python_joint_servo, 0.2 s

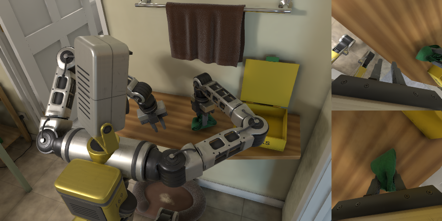R joints 93 50 -83 102 -86 99 95, 446 -224 48, 0 0 -100, -67 -74 0, 32. L joints 133 6 -107 113 -65 57 -52, 314 -72 90, 18 -18 -97, 46 -85 25, 25. Torso joints 225. Base. Camera -400 -402 816, 72 30 -63, 32 -94 -8
right.servo_j([1.625, 0.871, -1.450, 1.780, -1.506, 1.722, 1.650])
right.gripper.move(0.032)
left.servo_j([2.316, 0.105, -1.864, 1.979, -1.137, 0.995, -0.909])
left.gripper.move(0.025)
torso.move(0.225)
base.move(0.000, 0.000, 0.000)

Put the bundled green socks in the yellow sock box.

right.servo_j([1.684, 0.886, -1.414, 1.736, -1.462, 1.798, 1.574])
right.gripper.move(0.022)
